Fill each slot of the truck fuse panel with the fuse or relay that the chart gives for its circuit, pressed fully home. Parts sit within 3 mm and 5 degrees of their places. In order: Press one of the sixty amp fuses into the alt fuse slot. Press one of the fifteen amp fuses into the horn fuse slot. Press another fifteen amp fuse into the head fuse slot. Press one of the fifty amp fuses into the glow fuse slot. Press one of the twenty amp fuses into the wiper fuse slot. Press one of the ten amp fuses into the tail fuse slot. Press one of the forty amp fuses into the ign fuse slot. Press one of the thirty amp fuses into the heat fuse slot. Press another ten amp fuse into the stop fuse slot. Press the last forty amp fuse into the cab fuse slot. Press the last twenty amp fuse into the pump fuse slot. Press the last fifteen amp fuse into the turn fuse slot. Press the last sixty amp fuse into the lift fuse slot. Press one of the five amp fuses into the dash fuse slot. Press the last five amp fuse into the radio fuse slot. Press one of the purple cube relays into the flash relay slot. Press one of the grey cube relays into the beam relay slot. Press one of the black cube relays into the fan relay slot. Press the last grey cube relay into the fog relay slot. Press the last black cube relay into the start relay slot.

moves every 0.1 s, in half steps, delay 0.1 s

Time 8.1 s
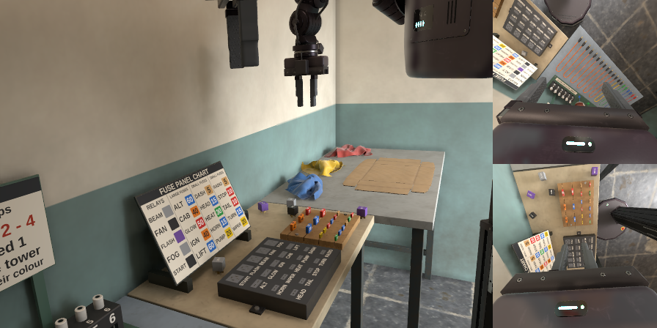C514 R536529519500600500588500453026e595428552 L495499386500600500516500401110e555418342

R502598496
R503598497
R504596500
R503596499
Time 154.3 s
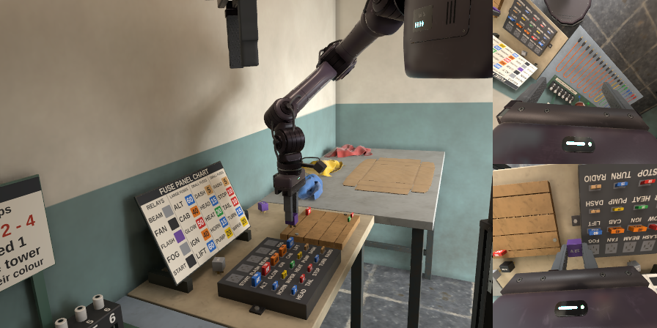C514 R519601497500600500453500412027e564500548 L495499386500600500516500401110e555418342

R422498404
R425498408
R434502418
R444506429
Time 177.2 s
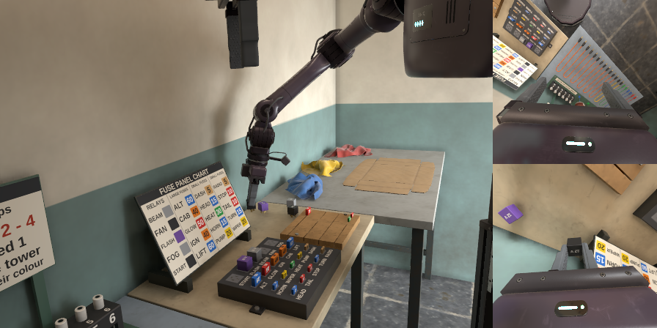C514 R494603537479598498510501401027e566488554 L495499386500600500516500401110e555418342

R526500374500534500500
R518500377500542500500
R513498379498544499500e477564457
R507500391500540500500e474562451
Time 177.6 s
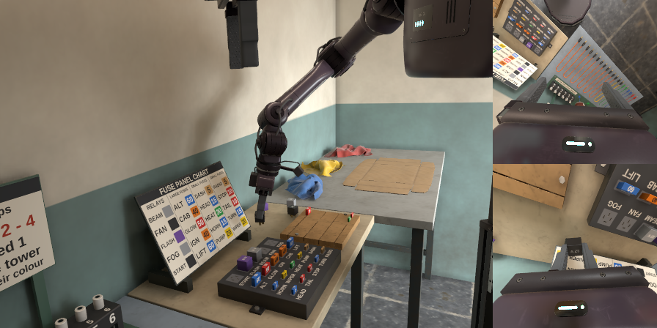C514 R500604510479598504486501401027e565497550 L495500386500600500516500401110e555418342

R503504405500534500500e475560447
R503510425500528500500e479554449
R499512443499522502500
R500514461500516500500
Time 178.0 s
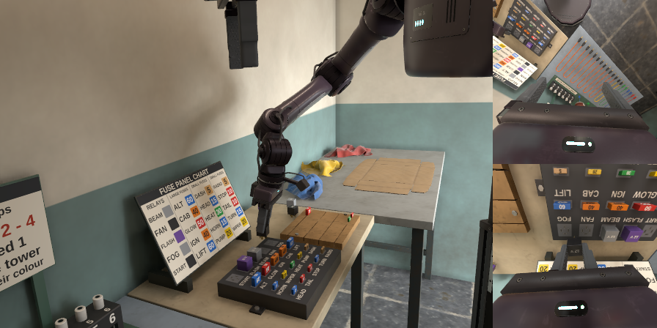C514 R501605489481598509460500408027e560509539 L495500386500600500516500401110e555418342

R502514477500510500500
R502510490
R502506496
R502502501
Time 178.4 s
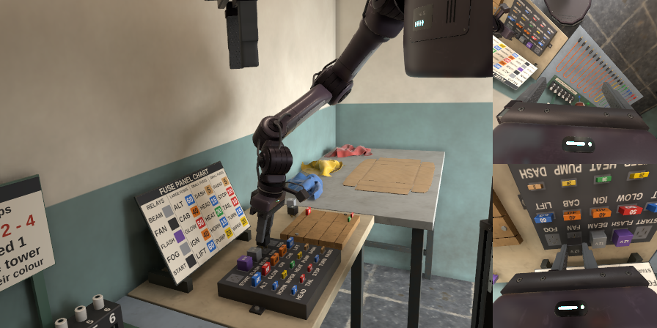C514 R500608483482598510452500412027e559514534 L495500386500600500516500401110e555418342

hold
hold
hold
R503504499
R503508499
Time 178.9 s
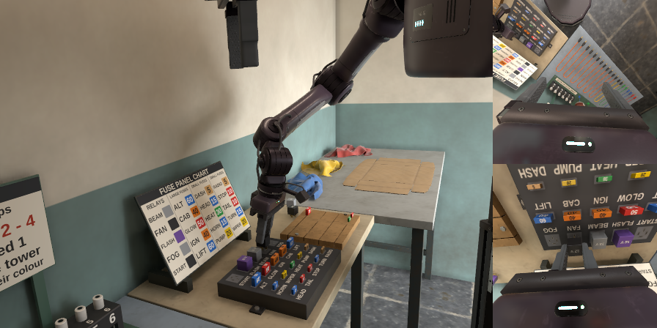C514 R500608483482598510453500412027e559514534 L495500386500600500516500401110e555418342

R503512499
R503516499
R507522499
R509528500
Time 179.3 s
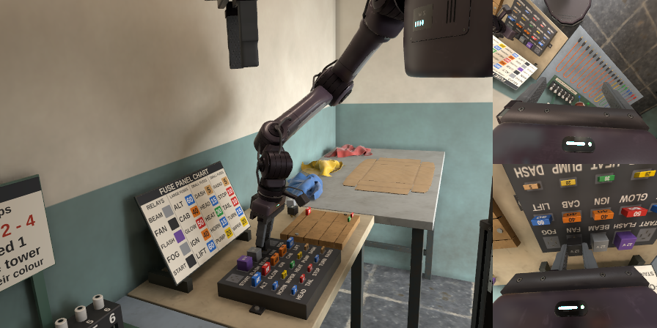C514 R500611483481598510453500412027e559515533 L495499386500600500516500401110e555417342

R507534499
R504534500
R504532500
R504530500
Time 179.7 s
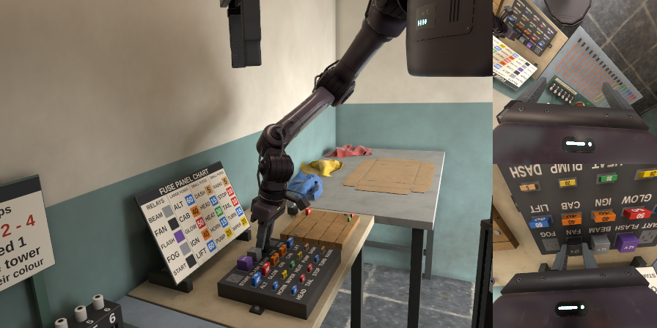C514 R500613483480598511452500412027e559515533 L496499386500600500515500401110e555418342

R504516500
R504502500
R503498499
hold
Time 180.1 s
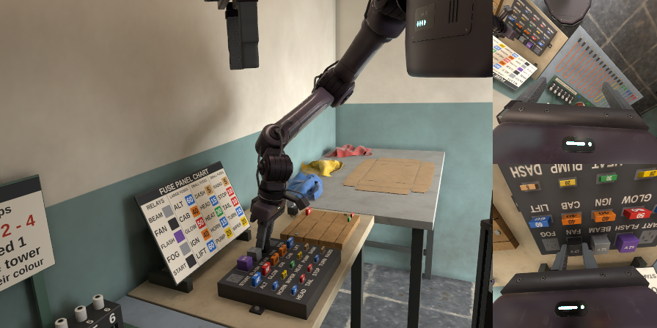C514 R500613483481598510452500412027e559516533 L494500386500600500516500401110e555418342

R503498499
hold
R503498499500500500512
hold
